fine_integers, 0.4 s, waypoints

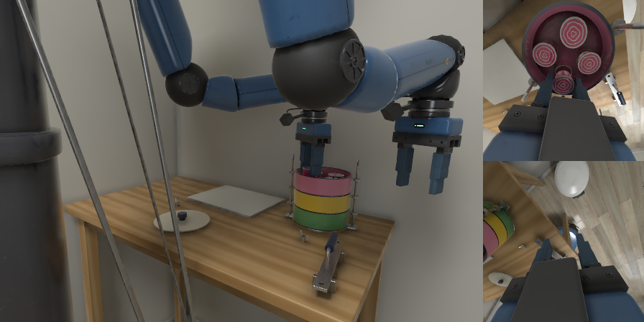R 509 -170 182, 0 0 -100, 0 -100 0, 50. L 498 102 156, 0 0 -100, -22 -97 0, 40. Base. Camera -47 -449 317, 51 84 -19, 86 -51 2
50893,-16974,18154,-31409,-8,38,4983,49808,10218,15645,-31174,3520,-57,3951,0,0,0

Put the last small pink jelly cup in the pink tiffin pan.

50864,-16975,18173,-31407,-7,33,4982,49772,10294,13724,-31226,3526,53,3764,-15,-3,0
